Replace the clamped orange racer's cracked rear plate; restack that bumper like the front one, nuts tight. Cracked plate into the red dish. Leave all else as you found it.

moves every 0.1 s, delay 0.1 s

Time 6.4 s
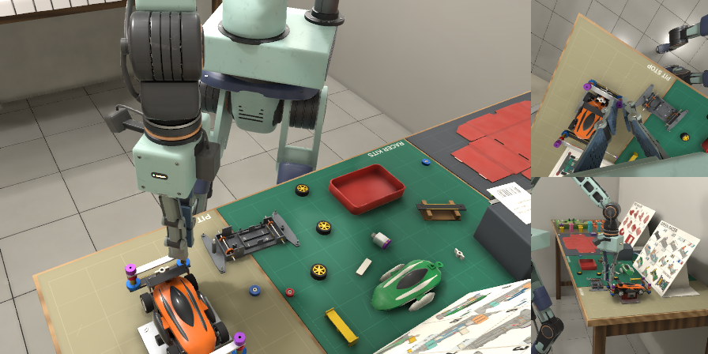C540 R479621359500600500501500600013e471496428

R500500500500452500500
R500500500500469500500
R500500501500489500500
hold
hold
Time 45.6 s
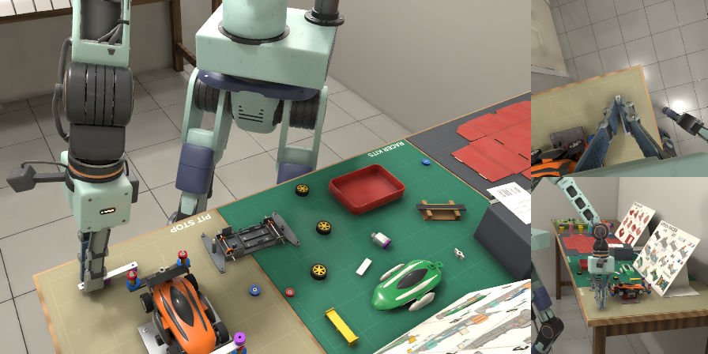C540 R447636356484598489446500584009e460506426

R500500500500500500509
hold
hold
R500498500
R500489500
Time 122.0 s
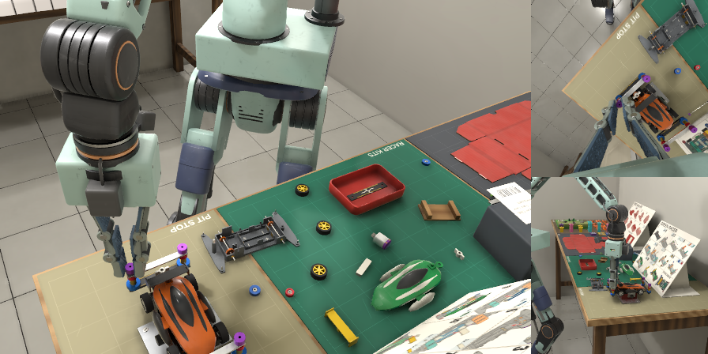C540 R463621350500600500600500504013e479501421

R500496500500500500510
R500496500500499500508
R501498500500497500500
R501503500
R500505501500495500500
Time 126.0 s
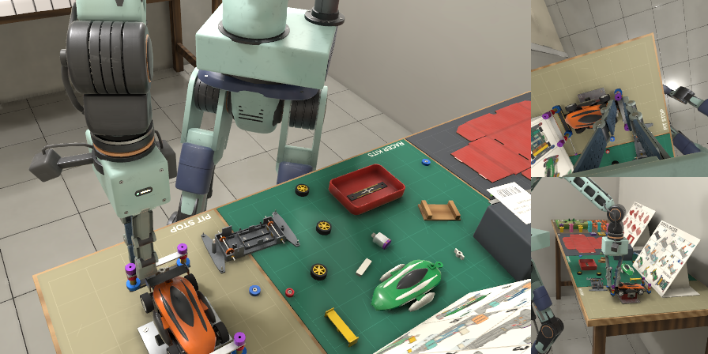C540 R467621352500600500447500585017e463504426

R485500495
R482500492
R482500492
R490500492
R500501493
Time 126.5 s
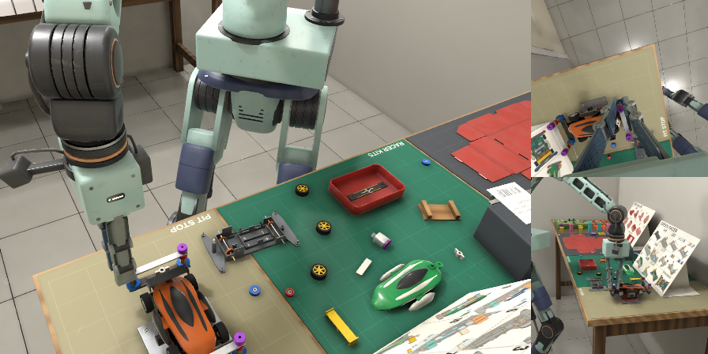C540 R460621348500600500448500585017e460507425

R510500499
R514500505
R519500508
R519500508
R511499508
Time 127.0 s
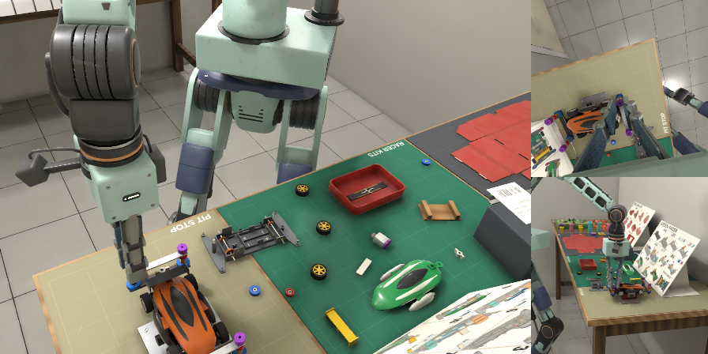C540 R466621351499600500448500585018e462505425

R501499507
R490500501
R485500494
R481500492
R483501492
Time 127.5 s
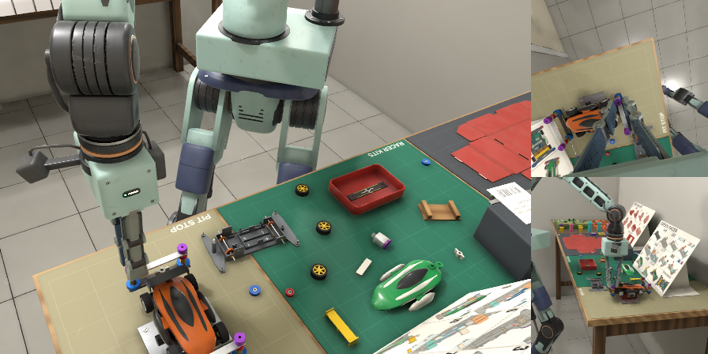C540 R462621349500600500447500585018e460506425

R490501492
R499500493
R510500499
R515500505
R520500508
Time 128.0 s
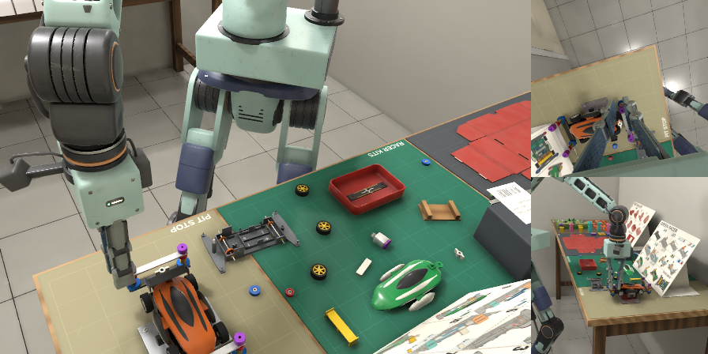C540 R462621348500600500448500585017e461507424

R518499508
R510499508
R501500507
R491500501
R485500494
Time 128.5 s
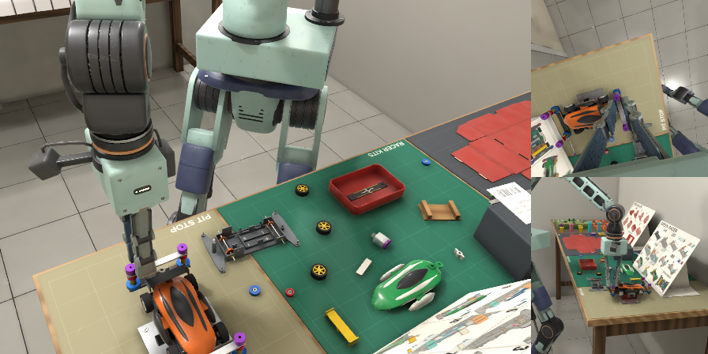C540 R466621352500600500447500585017e462504426

R481500492
R483501492
R490500492
R499500493
R510500499
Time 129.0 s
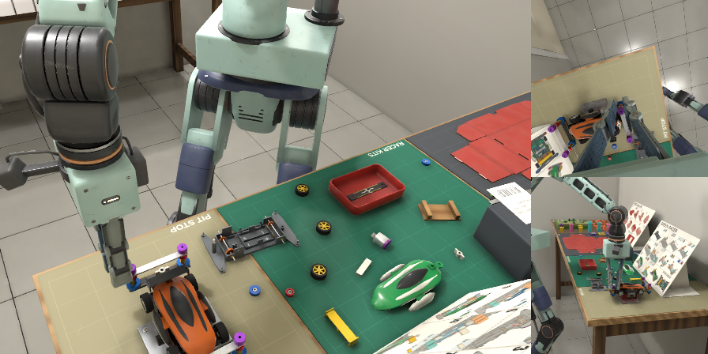C540 R460621347500600500448500585017e460508424

R515500505
R519500508
R518500508
R510500507
R501500507
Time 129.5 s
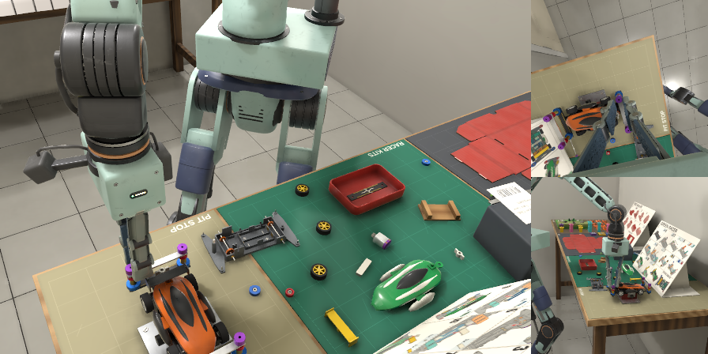C540 R467621351500600500447500585017e463504425

R491500502
R486500495
R481500491
R481500491
R489500492
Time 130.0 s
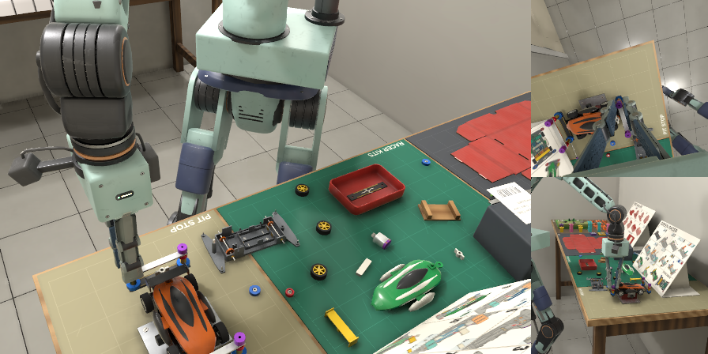C540 R461621348500600500447500585017e460507425

R498501493
R503500495
hold
hold
R508500503
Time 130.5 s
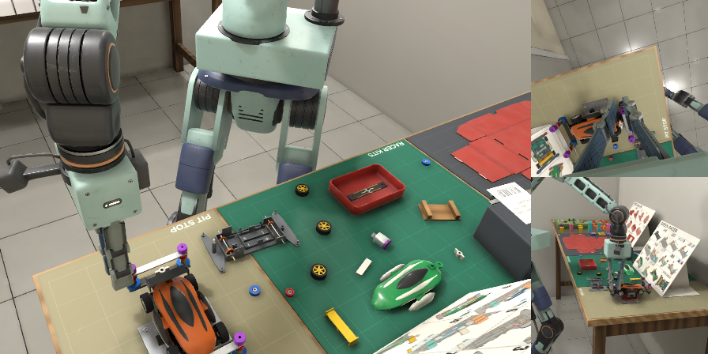C540 R460621347500600500448500585017e460508423

R513500506
R513500507
R506500505
hold
hold
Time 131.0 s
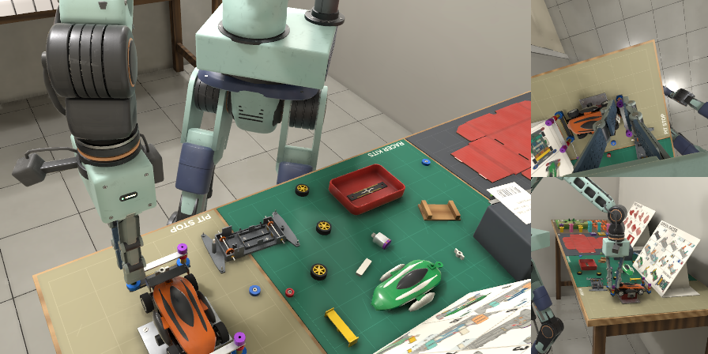C540 R463621349500600500447500585017e461506425

R499500500500500500483
hold
hold
hold
hold
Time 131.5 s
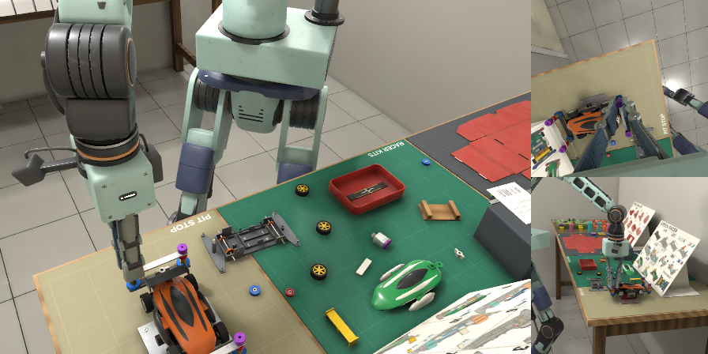C540 R463621350500600500447500585013e461506425

hold
R500500500500504500500
R500500500500523500500
R500500500500544500500
R501500500500554500500
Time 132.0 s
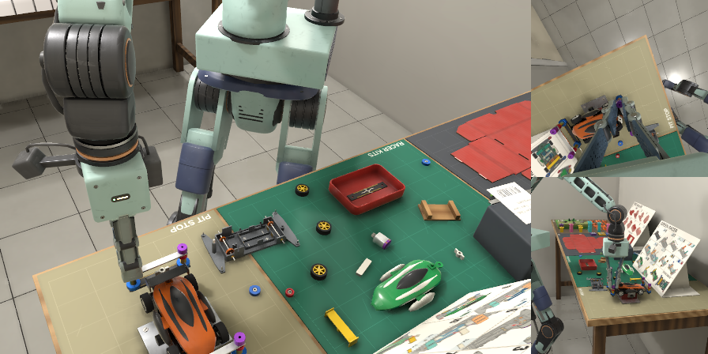C540 R463621350500600500478500598014e464504424

R501500500500556500500
R500499500500556500500
R500499500500556500500
R500499500500555500500
R500499500500556500500
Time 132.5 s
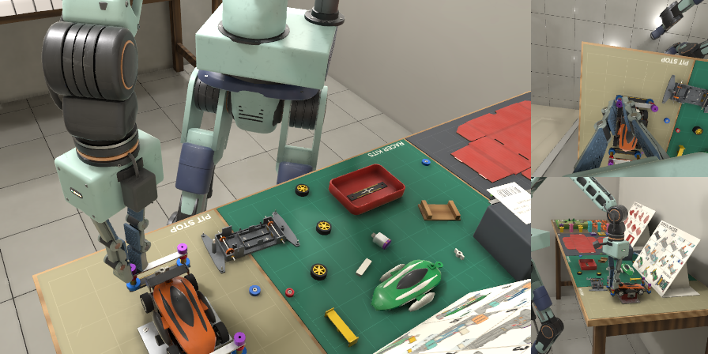C540 R463621349500600500572500569014e473502422

R500499500499557500500
R500499500499556500500
R500499500500555500500
R500500500500555499500
R500500500500555500500
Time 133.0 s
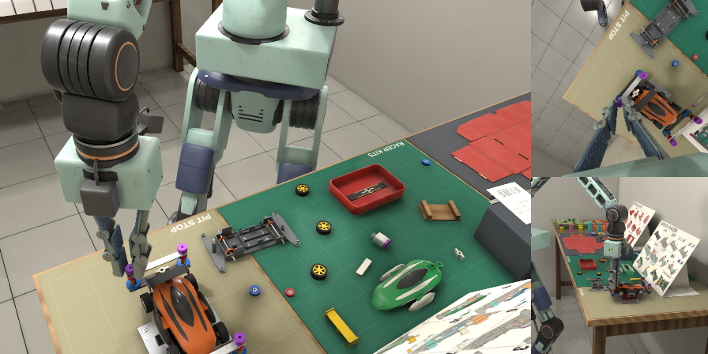C540 R463621349500600500598500482013e480501420

R501500500500556500500
R501500500500557500500
R501500500500552500500
R501500500500532500500
R501499499500511500500
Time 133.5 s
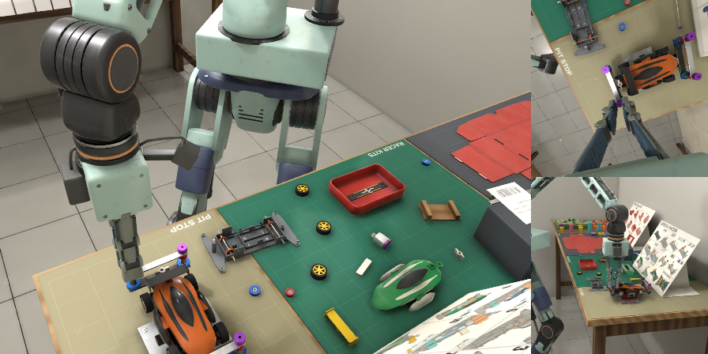C540 R463621350500600500538500407013e490502417

hold
hold
R500499499499500500511
hold
R500500499500500500500
hold
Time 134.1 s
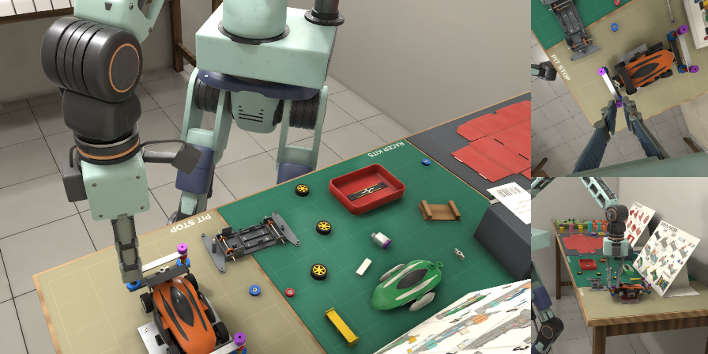C540 R463621349500600500536500407024e490502417

R500496501
R500487501
R498478502500498500500
R494471504500496500500
R488466508500486500540
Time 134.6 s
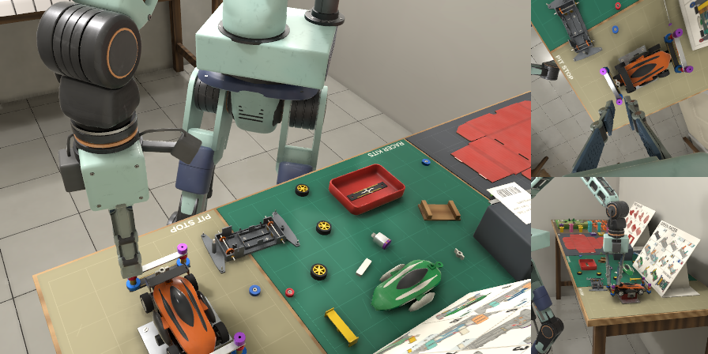C540 R463614350500600500538500407024e490498421

R482467512500471500540
R478470515500462500540
R477471516501459500540
R481476513501466500533
R486483509501475500500
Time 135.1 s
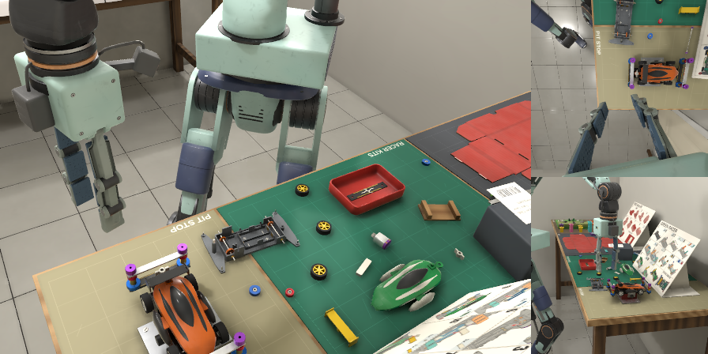C540 R452597356500600500583500444068e482490431

R491490505500484500500
R497496502
R499500501
hold
hold
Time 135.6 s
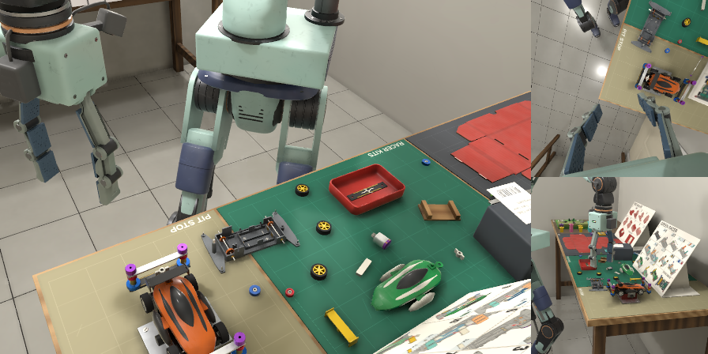C540 R449593358500600499592500461080e481489433

hold
hold
hold
hold
hold
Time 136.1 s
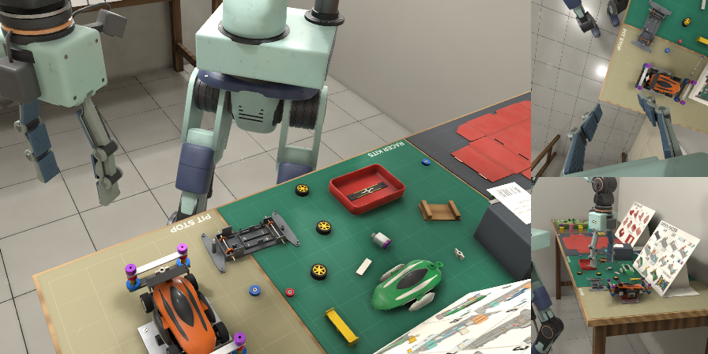C540 R449593358500600500592500460080e481489433

hold
hold
hold
hold
hold
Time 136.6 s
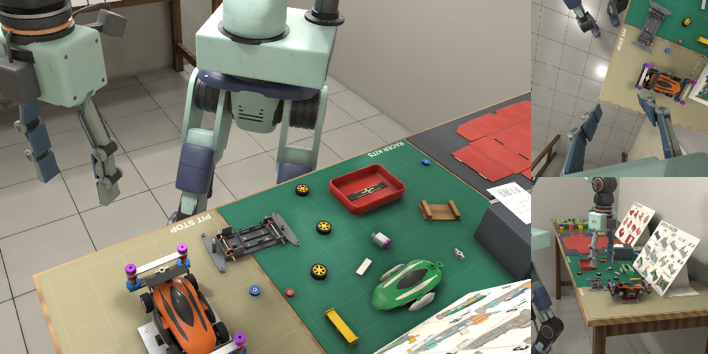C540 R449593358500600500592500460080e481489433

done
